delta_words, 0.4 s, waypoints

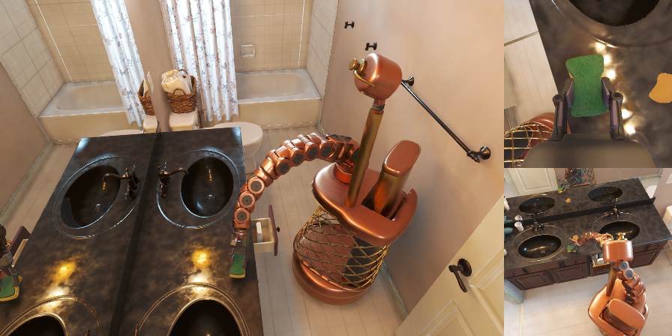R -86 1198 700, -9 81 -58, -98 3 20, 44. Camera 1445, -2 67 74, 100 2 0

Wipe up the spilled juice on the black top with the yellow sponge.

R left 79 near 3 cw 17 close 1
